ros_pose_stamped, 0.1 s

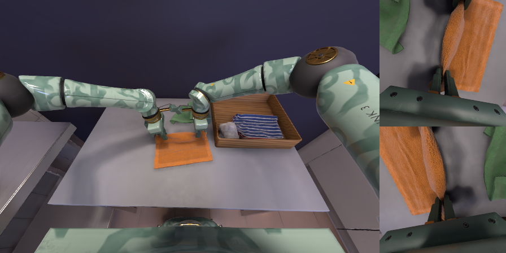R 493 -37 845, -9 2 -100, 99 10 -9, 8. L 479 116 845, -6 -21 -98, -99 -10 9, 9. Base. Head 0 52. Camera 153 0 1337, 62 0 -79, 0 -100 0
right_pose: {position: {x: 0.4926, y: -0.0373, z: 0.8451}, orientation: {x: -0.670, y: -0.740, z: 0.023, w: 0.043}}
right_gripper: {position: 0.0078}
left_pose: {position: {x: 0.4794, y: 0.1157, z: 0.8454}, orientation: {x: 0.740, y: -0.663, z: 0.047, w: 0.100}}
left_gripper: {position: 0.0093}
base: {forward: 0.0000, left: 0.0000, turn_left: 0.000}
head: {pan: 0.000, tilt: 0.908}

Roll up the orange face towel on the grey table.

right_pose: {position: {x: 0.4880, y: -0.0373, z: 0.8492}, orientation: {x: -0.671, y: -0.741, z: 0.002, w: 0.023}}
right_gripper: {position: 0.0060}
left_pose: {position: {x: 0.4762, y: 0.1149, z: 0.8494}, orientation: {x: 0.739, y: -0.666, z: 0.062, w: 0.081}}
left_gripper: {position: 0.0096}
head: {pan: 0.002, tilt: 0.907}
